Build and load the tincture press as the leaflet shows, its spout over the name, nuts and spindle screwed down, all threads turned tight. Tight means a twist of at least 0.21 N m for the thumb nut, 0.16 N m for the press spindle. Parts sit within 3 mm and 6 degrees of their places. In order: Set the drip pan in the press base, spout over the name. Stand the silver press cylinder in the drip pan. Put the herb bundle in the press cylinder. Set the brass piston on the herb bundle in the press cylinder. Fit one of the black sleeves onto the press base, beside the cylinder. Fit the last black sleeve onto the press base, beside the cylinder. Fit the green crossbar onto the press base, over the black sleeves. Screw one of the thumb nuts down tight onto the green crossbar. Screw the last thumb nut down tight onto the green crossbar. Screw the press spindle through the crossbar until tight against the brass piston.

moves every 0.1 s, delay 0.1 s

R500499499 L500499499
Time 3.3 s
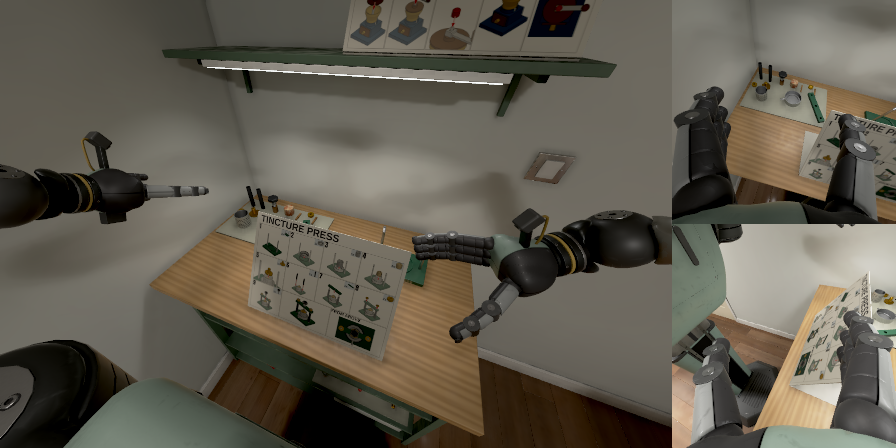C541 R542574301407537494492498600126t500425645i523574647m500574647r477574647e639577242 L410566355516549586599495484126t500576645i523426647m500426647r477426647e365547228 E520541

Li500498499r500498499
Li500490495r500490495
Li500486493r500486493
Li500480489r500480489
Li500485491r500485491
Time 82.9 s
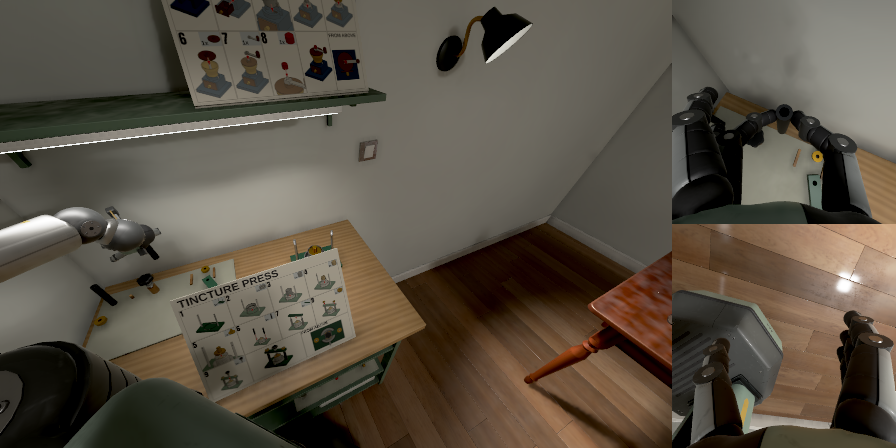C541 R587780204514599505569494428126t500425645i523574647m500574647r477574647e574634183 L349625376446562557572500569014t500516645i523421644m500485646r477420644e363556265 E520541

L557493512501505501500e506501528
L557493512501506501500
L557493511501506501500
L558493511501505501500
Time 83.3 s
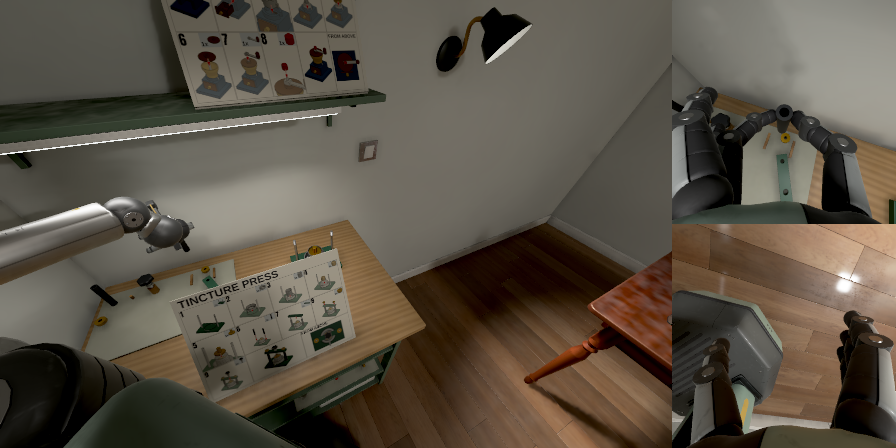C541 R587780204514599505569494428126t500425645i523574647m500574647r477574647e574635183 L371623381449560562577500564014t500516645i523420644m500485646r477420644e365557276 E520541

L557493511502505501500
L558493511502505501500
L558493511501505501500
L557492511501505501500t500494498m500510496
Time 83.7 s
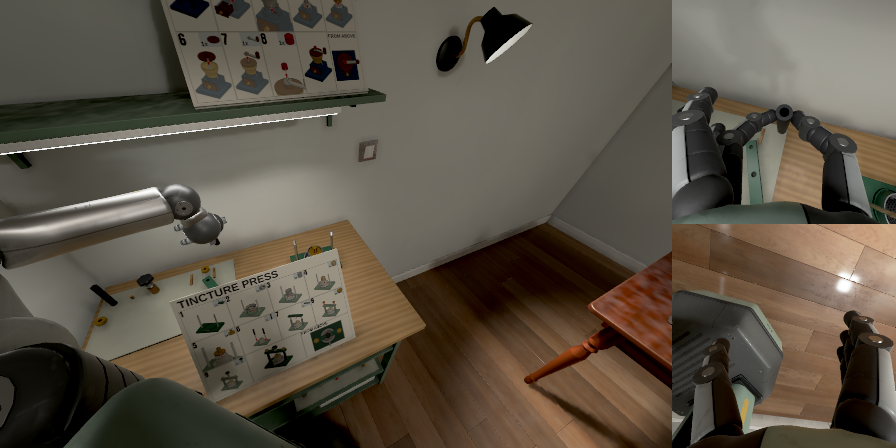C541 R587780204514599505569493428126t500425645i523574647m500574647r477574647e574635183 L399620387454557568583500556014t500516645i523420644m500485646r477420644e372555295 E520541

L549494509501504501500i500501501r500501501e533492543
L541495507501504501500e533478536
L537494507501503501500r500502501e535470532
L542492508501503501500e542466532
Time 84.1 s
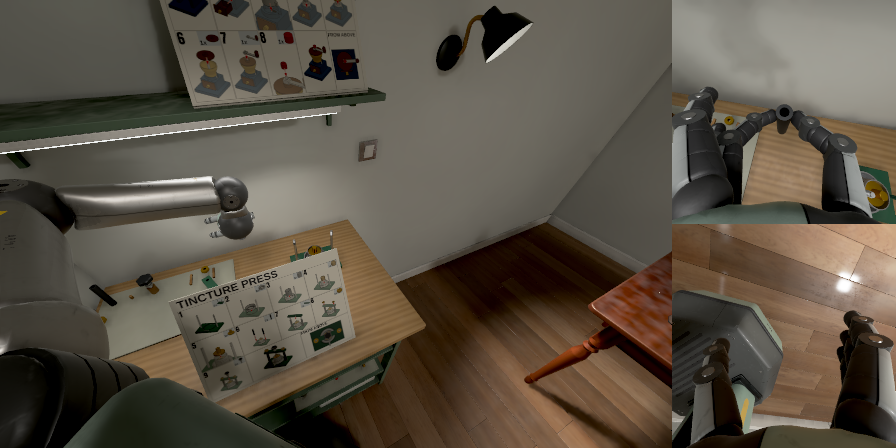C541 R586780204514599505570494428126t500425645i523574647m500574647r477574647e574634182 L418618391458556572586500551013t500516645i523421644m500485646r477420644e386550313 E520541

L551493509502505500500e551468533
L557493511502505501500e556472530
L558493511501505501500e556478525
L558493509501504500500e557483520
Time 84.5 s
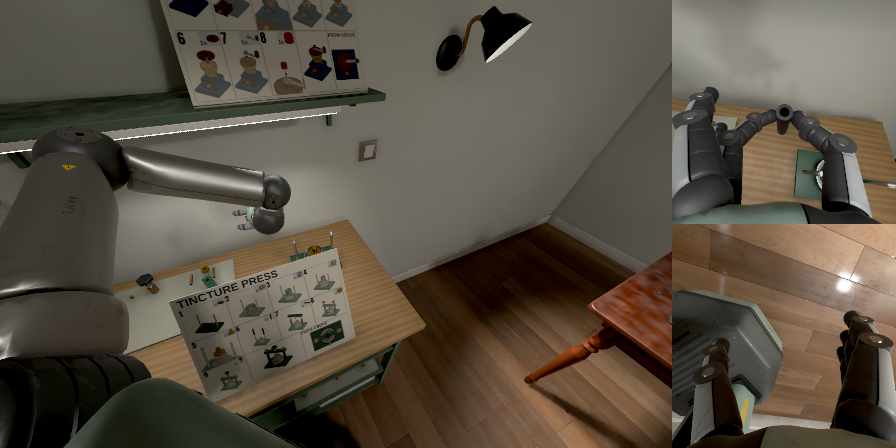C541 R586780204514599505569494428126t500425645i523574647m500574647r477574647e574634182 L442615397463553576590500544013t500517645i523421645m500485646r477422645e407537328 E520541

L557494508500503500500e562480515
L557496506498500499500e570475509
L558496504496497498500t500493498i500501500m500511496e574478503
L556498502495494497500t500492497m500513495e567490500
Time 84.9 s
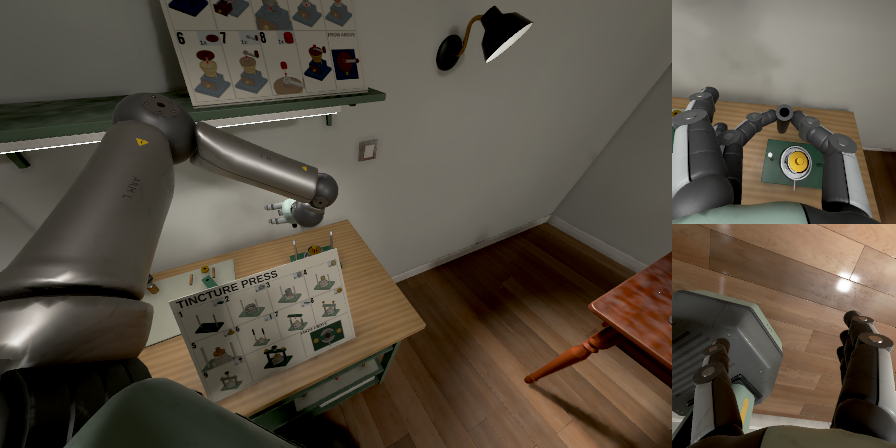C541 R586780204514599505569494428126t500425645i523574647m500574647r477574647e574634182 L467613401464555576590500543013t500517645i523421645m500485646r477422645e435527335 E520541

L551500500494491497500t500491497m500514495e561496496
L540501498493491497500e550501495
L531501498494492496500e536506496
L521501498496494497500e525506497
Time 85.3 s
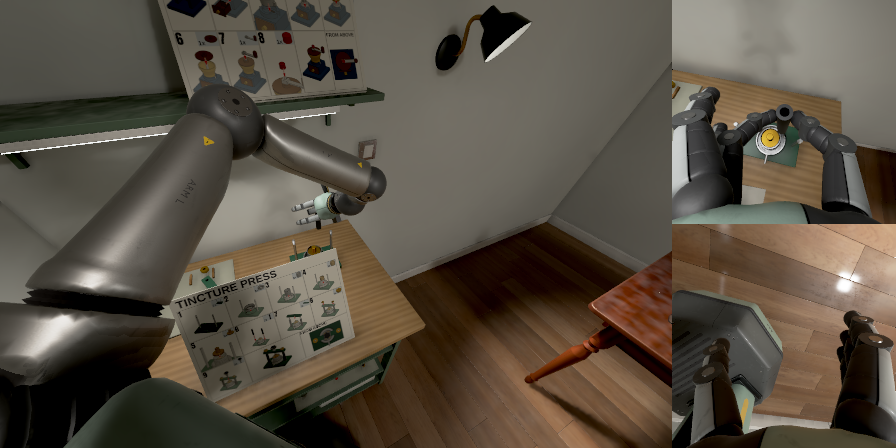C541 R586780204514599505570494428126t500425645i523574647m500574647r477574647e573634182 L487613402458563566584500554013t500516645i523422645m500485646r477422645e461524334 E520541

L512501498498496498500e517503497
L505500499e509501498
L500500499499500499500t500493498m500511496e504500499
L498499499
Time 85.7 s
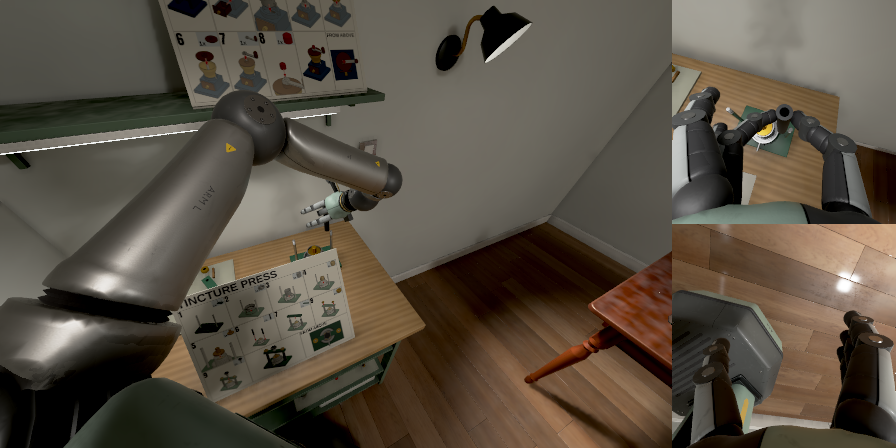C541 R586780204514599505570494428126t500425645i523574647m500574647r477574647e573634182 L492614402456566561581500558013t500516645i523422645m500485647r477422645e470526333 E520541

L498498499500500500500t500494498m500509497
Li500499500r500499500
L500500500i500498499r500498499
L501501501
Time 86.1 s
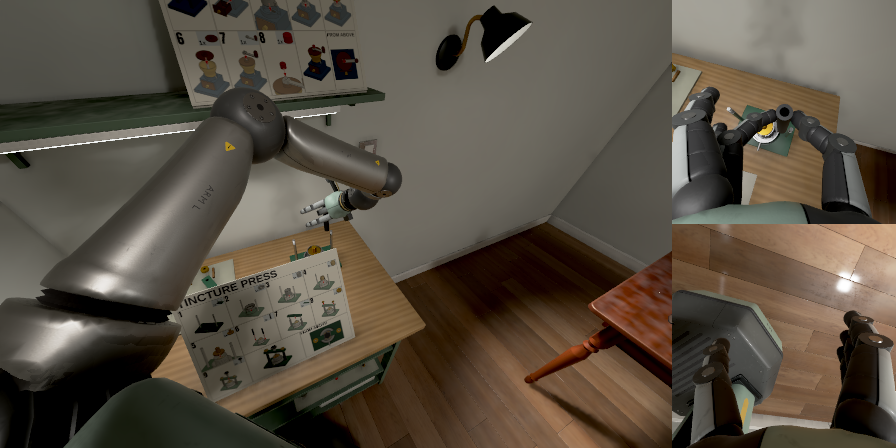C541 R586780204514599505569494428126t500425645i523574647m500574647r477574647e573634182 L492614402456566561581500558013t500517645i523422645m500485647r477421645e470525332 E520541

L502501502
L503501502
L503501502501500501500
L502502502
